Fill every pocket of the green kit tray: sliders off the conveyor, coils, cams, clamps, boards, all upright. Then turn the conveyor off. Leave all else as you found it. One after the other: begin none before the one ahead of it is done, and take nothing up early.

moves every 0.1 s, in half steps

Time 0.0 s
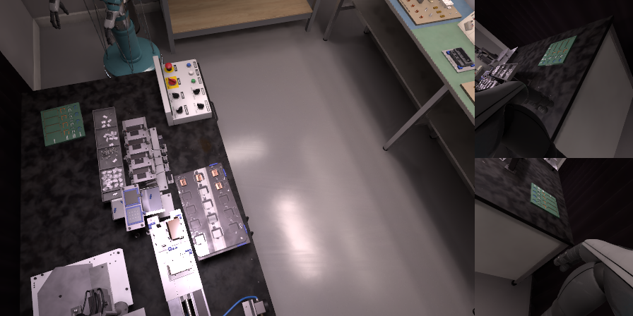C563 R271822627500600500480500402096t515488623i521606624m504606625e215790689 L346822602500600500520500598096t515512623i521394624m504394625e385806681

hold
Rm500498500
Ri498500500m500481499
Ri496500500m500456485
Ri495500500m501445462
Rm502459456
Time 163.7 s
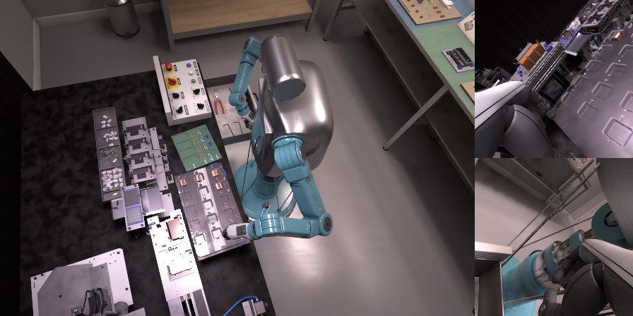C563 R543867480500599483582491443003t518534607i518560608m507543574e538793560 L516802322500600500600500507039t515490624i515416625m506456574e596796334

R492510477490578490500
R483508485492582488500
R477506496492584488500
R471504508490584490500e549470523
R464504520490584493500
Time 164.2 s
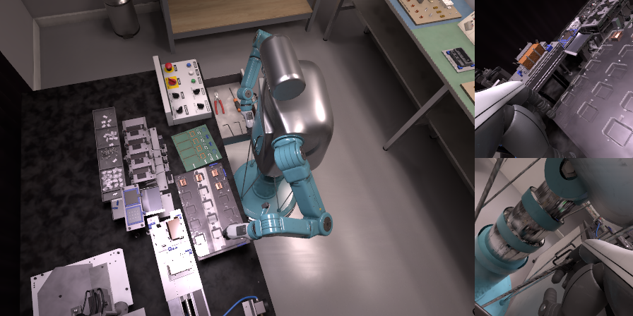C563 R537868478496597478519479404003t518534607i518560608m507543574e549787567 L516802322500600500600500507039t515490624i515416625m506456574e596796334

R462502533490582493500
R465500541489578494500
R473500550487574495500
R485500558487570498500e531470512
R501500562489564500500
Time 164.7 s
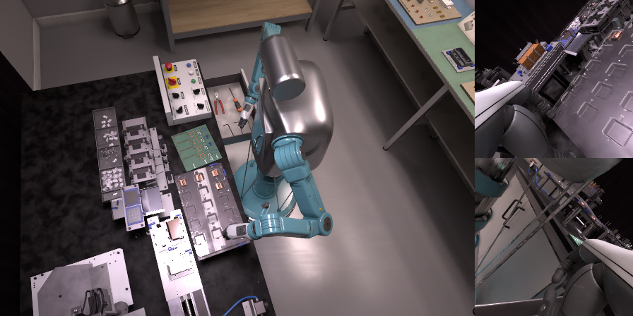C563 R529868489485595474458470414003t518534607i518560608m507543574e557778571 L516803322500600500600500508039t515490624i515416625m506456574e596796334

R519502564490558501500
R533502565493552504500
R549502564496548504500
R563498561496542504500
R572492556496536504500
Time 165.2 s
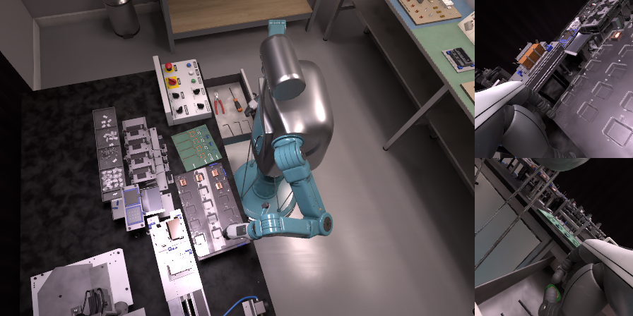C563 R540868508471593478423463447003t518534607i518560608m507543574e565773572 L516802322500600500600500507039t515490624i515416625m506456574e596796334

R575486553498532504500
R575480548500528503500
R571476543501524504500
R565474540500522506500
R558472536500518506500
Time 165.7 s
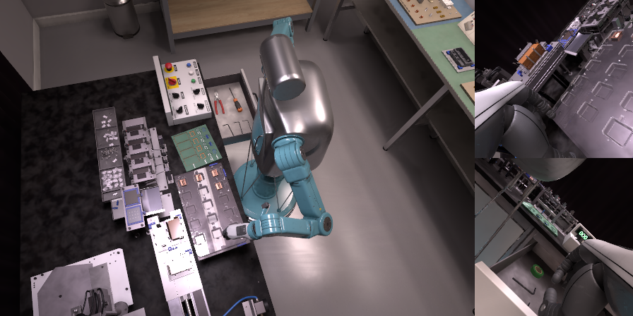C563 R557862520463592484415460465003t518534607i518560608m507543574e573770572 L516803322500600500600500507039t515490624i515416625m506456574e596796334

R549472528500514503500
R540476522500512503500
R532480519500510503500
R522484515501506501500
R512492507501504501500
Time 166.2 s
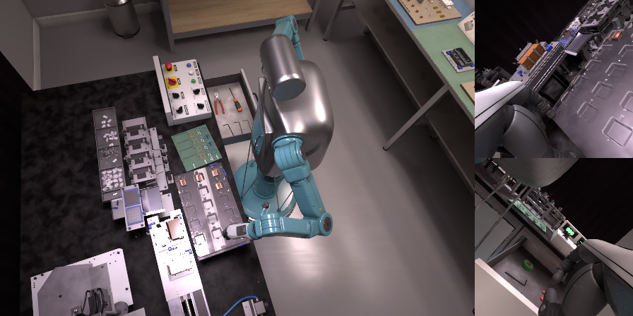C563 R567856526460591488413458474003t518534607i518560608m507543574e576768571 L516802322500600500600500507039t515490624i515416625m506456574e596796334

hold
R500500500
hold
R500500500
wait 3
R501500501
hold
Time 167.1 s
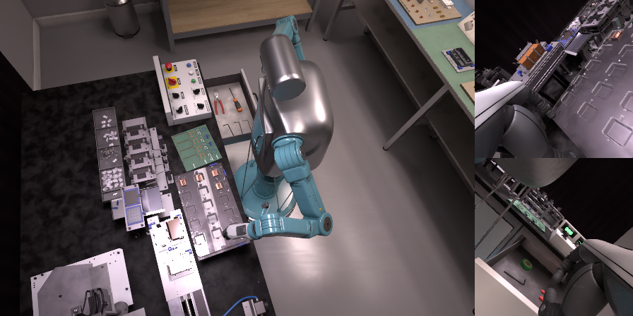C563 R568856527459591488413458475003t518534607i518560608m507543574e577768571 L516802322500600500600500507039t515490624i515416625m506456574e596796334

hold
hold
R500522500
R500546500
R500566500
R500580500
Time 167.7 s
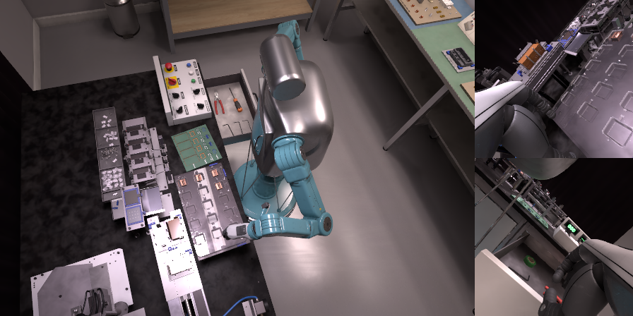C563 R568862527459590488413457475003t518534607i518560608m507543574e580773568 L516802322500600500600500507039t515490624i515416625m506456574e596796334

R500592500
R500594500
R500588500e510566455
R500576500
R500560500
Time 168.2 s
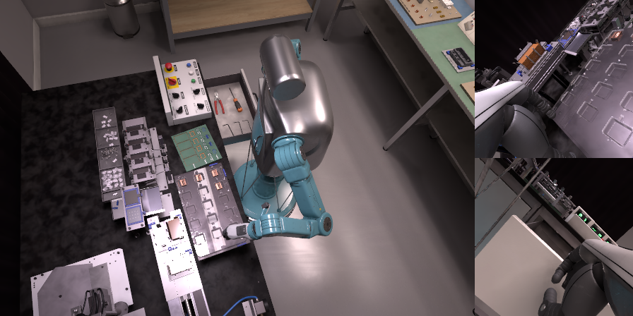C563 R568888526459590488413457475003t518534607i518560608m507543574e586791556 L516803322500600500600500507039t515490624i515416625m506456574e596796334

R500542500500500497500
R500522500
hold
hold
hold
hold
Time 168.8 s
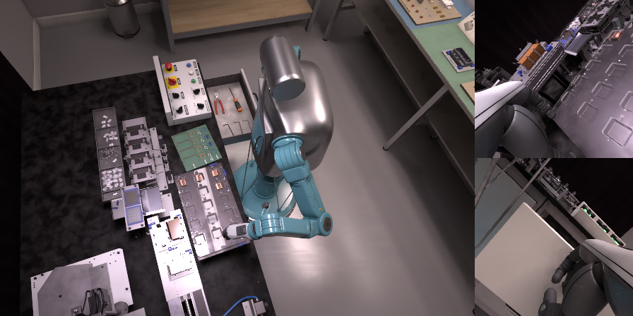C563 R568893526460591488413458475003t518534607i518560608m507543574e586795552 L516802322500600500600500507039t515490624i515416625m506456574e596796334

R489500497
R478500494
R466500490
R456500489
R444500484
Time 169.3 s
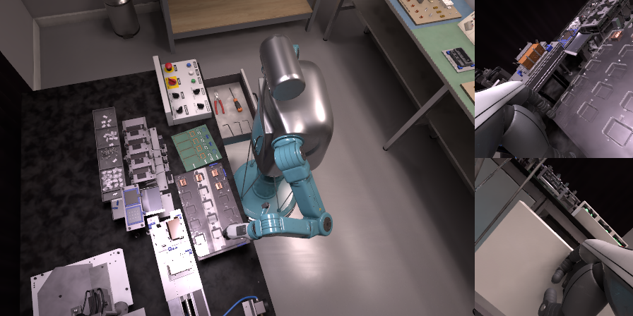C563 R562893525460591488413458475003t518534607i518559608m507543574e584794554 L516802322500600500600500507039t515490624i515416625m506456574e596796334

R428500479i500501500
R414500476i500502500
R405500474
R399500471
R395500470i500502501e462508509
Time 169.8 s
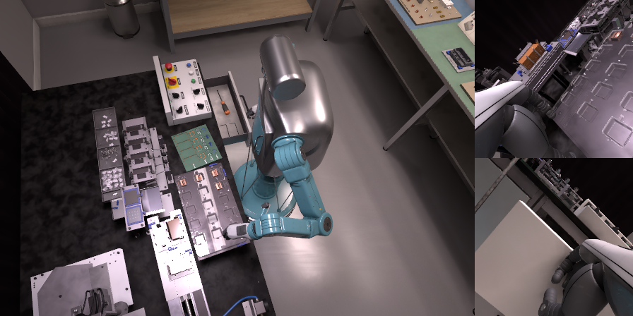C563 R543893519459591488413458475003t518534607i518560607m507543574e577794557 L516802322500600500600500507039t515490624i515416625m506456574e596796334

R393500471
R393500471
R399498471i500502500
R405498472i499502500
R416498475
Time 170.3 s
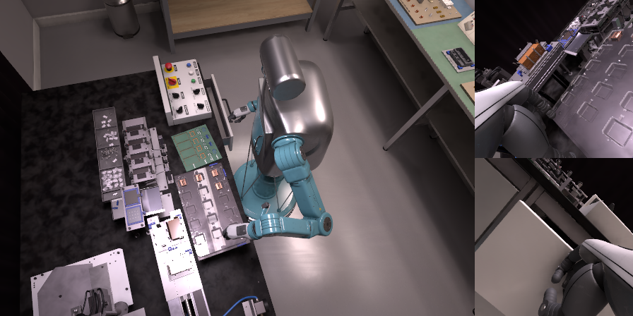C563 R516893511460591488413458475003t518534607i518560608m507543574e569799556 L516802322500600500600500508039t515490624i515416625m506456574e596796334

R427498481501500501500
R441500484
R452500487e478512494
R465500492
R475500494
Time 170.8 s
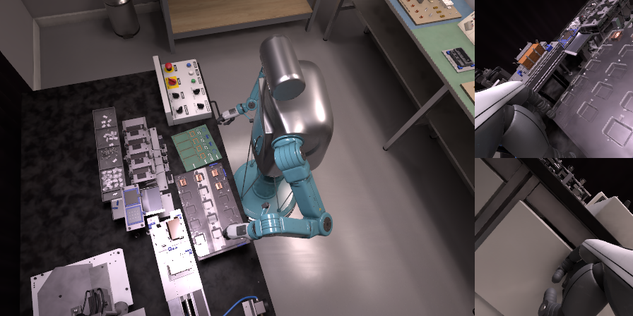C563 R500893507459590488413457475004t518534607i518561608m507543574e564802554 L516803322500600500600500508039t515490624i515416625m506456574e596797334

R487500495
hold
hold
hold
R497500500500500497500
R493502498i500500499
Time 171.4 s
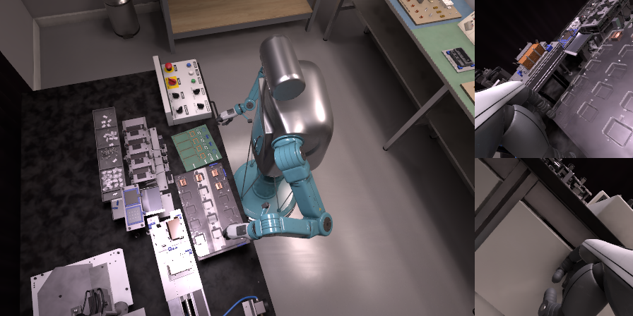C563 R497893506459591488413458475004t518534607i518561608m507543574e563803554 L516802322500600500600500507039t515490624i515416625m506456574e596797334

R489502497
R489502497
R490500498i500500501
R490500498
R490500498
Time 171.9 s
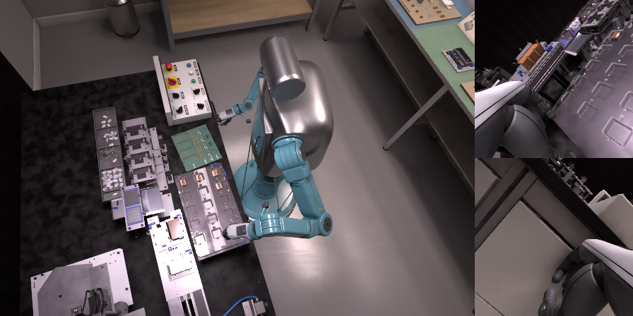C563 R495893505459591488413458475003t518534607i518561608m507543574e562803553 L516802322500600500600500507039t515490624i515416625m506456574e596797334

R490502498
R490502498
R487502498
R486502497
R500502500i499503500
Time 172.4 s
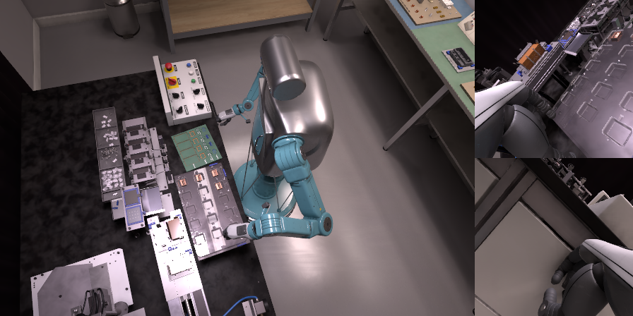C563 R495893505458590488413457475002t518534607i518558607m507543574e562804553 L516802323500600500600500507039t515490624i515416625m506456574e596797334

hold
hold
Ri499502501
hold
hold
Re506502497
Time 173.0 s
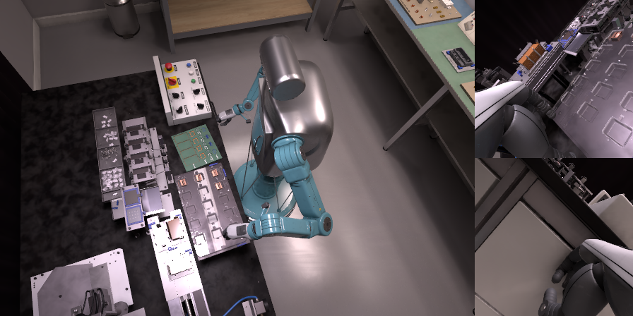C563 R495893505459591488413457475003t518534607i518561608m507543574e562804553 L516802322500600500600500508039t515490624i515416625m506456574e596797334

Re523506489
Re536510480
Ri500502500e540512476
Re540512473
Re538512470
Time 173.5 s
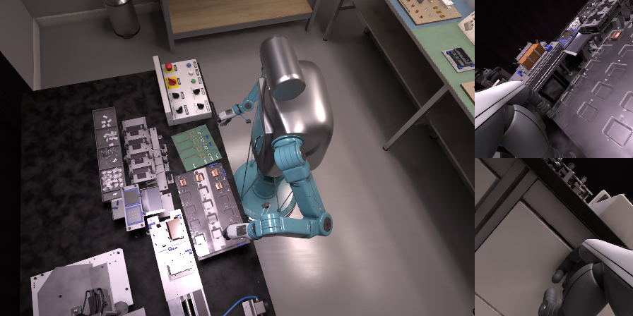C563 R495893505459591488413458475003t518534607i518561608m507543574e571806549 L516802322500600500600500507039t515490624i515416625m506456574e596797334

Re536512469
Re532512470
R499500501t500499500e529510473
R513494505e533498483
R528482512500500497500i499503500e537482498
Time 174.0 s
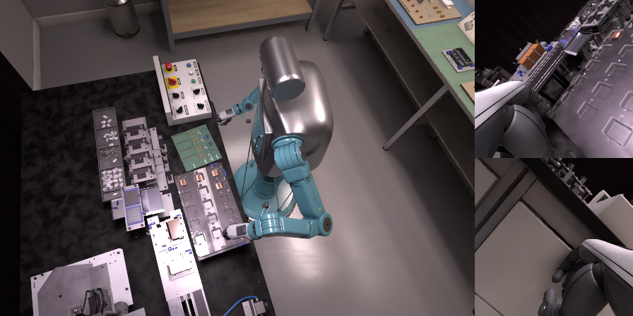C563 R496892506459591488413457475005t518533607i518562608m507543574e579807542 L516802322500600500600500508039t515490624i515416625m506456574e596797334

R532458525503500494500i500500499e551464513
R523432536502500493500e562456513
R509412541500500492500e571456497
R499402542502500490500i500499500e572466474
R493398545505500490500
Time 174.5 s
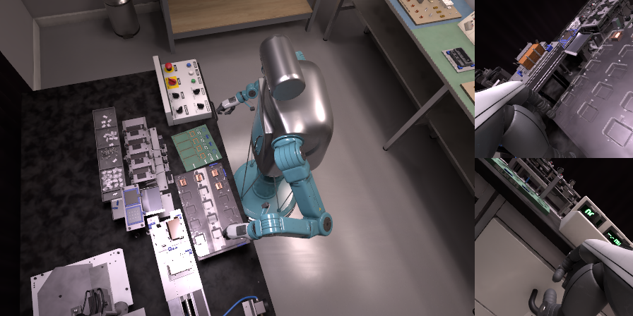C563 R500874515466593489410464474005t518533607i518562607m507543574e595797542 L516802322500600500600500507039t515490624i515416625m506456574e596796334

R490396542505498487500
R487396542506500480500
R485396539508502476500
R479398533509502472500
R475398529510500466500
